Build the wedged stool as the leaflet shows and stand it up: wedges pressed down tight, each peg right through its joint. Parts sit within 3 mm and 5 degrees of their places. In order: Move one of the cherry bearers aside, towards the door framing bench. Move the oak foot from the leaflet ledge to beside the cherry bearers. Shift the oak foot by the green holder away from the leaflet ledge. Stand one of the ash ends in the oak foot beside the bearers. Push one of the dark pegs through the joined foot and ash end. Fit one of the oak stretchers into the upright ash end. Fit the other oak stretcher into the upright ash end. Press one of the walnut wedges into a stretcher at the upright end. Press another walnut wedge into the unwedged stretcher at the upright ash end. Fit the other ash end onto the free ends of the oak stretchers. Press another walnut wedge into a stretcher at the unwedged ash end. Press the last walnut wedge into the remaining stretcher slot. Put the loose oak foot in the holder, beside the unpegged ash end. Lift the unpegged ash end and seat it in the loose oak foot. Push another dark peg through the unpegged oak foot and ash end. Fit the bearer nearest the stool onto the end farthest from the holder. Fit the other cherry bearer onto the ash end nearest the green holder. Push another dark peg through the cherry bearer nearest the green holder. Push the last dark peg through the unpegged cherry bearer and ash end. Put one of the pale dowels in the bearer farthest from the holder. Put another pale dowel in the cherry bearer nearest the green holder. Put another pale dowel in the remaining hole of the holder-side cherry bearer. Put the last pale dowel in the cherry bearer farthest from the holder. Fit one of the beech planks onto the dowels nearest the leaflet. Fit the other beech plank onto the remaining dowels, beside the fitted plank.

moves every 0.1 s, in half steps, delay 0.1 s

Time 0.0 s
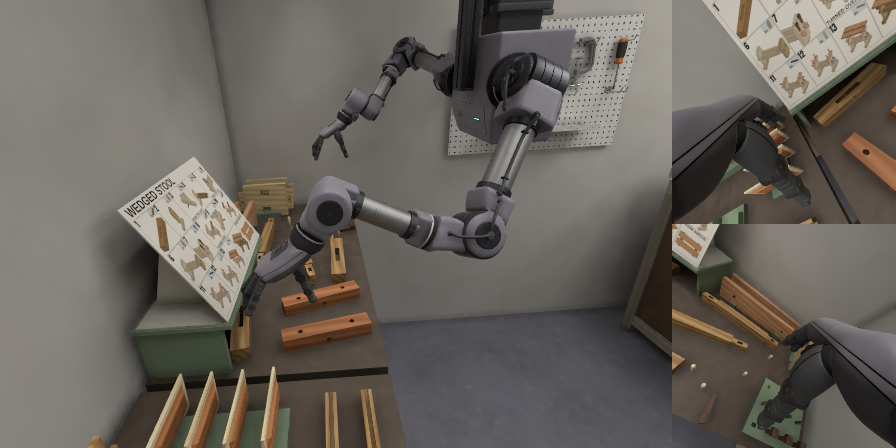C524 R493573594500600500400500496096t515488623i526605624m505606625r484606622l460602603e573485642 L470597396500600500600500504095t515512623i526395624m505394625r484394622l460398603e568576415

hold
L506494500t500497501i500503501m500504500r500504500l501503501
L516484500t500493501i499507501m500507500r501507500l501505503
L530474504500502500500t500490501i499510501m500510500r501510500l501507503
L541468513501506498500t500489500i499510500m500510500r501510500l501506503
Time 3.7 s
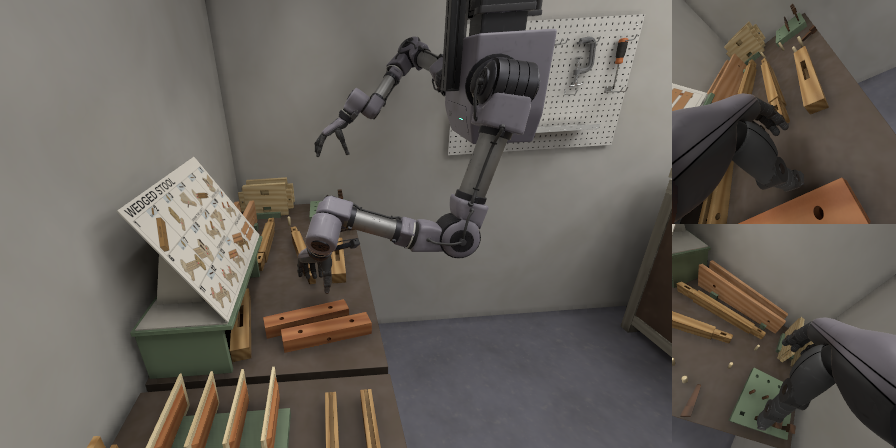C524 R495573607500600500400500505096t515488623i526605624m505606625r484606622l460602603e579485647 L485631462500600500533500406065t515493624i524413626m505412625r486412622l463412609e570591444

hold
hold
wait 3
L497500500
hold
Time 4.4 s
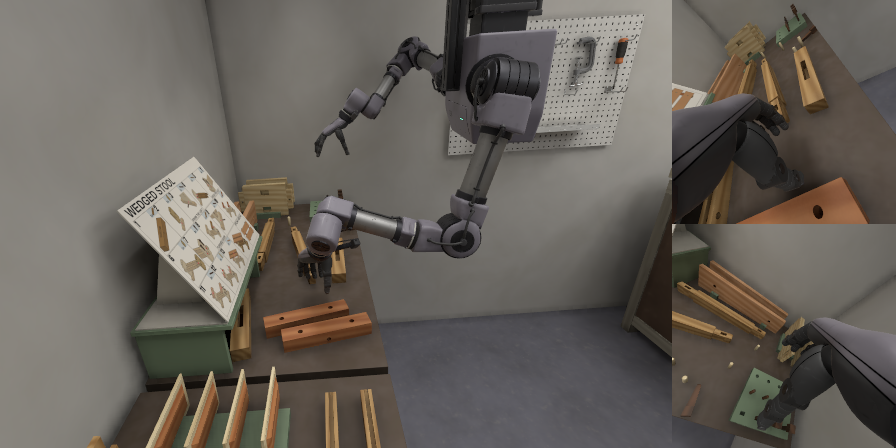C524 R495573607500600500400500505096t515488623i526605624m505606625r484606622l460602603e579485647 L485631462500600500534500406065t515493624i524413626m505412625r486412622l463412609e569591444

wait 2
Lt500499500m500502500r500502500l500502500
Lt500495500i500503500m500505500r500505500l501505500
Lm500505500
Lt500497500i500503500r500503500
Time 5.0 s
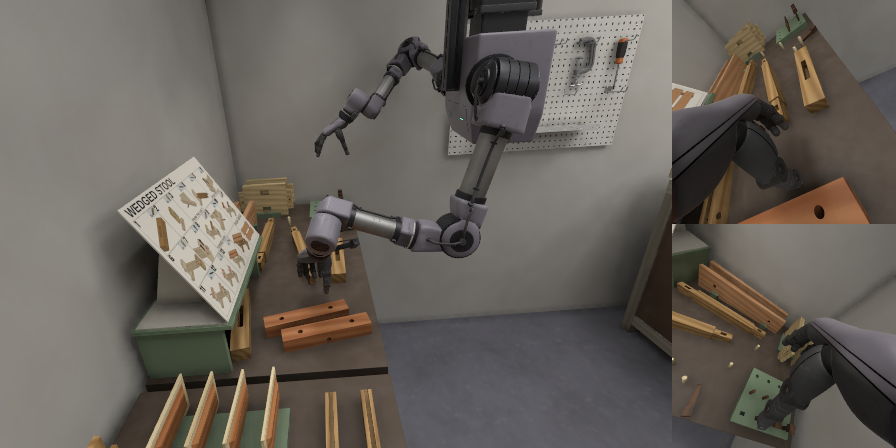C524 R495573607500600500400500505096t515488623i526605624m505606625r484606622l460602603e579485647 L485631462500600500534500406060t515491624i524414626m505416625r486415622l464416609e569591444

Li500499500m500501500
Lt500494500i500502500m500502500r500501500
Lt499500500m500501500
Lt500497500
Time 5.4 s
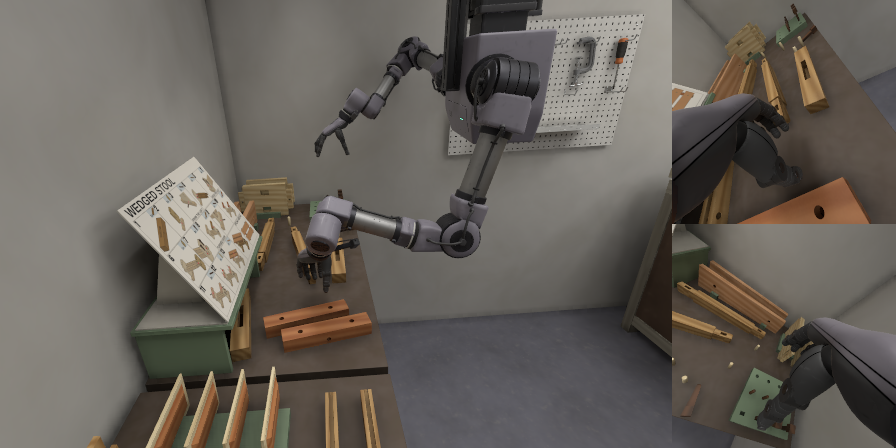C524 R495573607500600500400500505096t515488623i526605624m505606625r484606622l460602603e579485647 L485631462500600500534500406053t515487624i524417626m505418625r486417622l464417609e569591444

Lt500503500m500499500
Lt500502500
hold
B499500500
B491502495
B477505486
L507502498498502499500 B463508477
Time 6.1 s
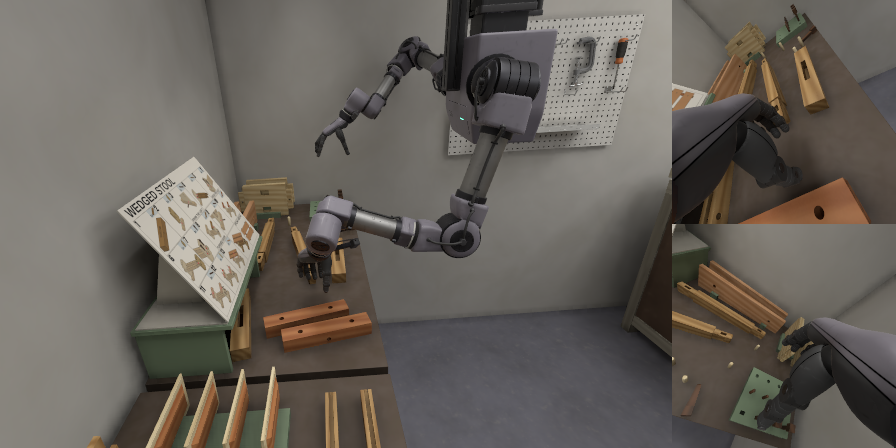C524 R498573607500600500400500506096t515488623i526605624m505606625r484606622l460602603e586485646 L486630463500600500532500405055t515488624i524417626m505418625r486417622l464417609e572591444

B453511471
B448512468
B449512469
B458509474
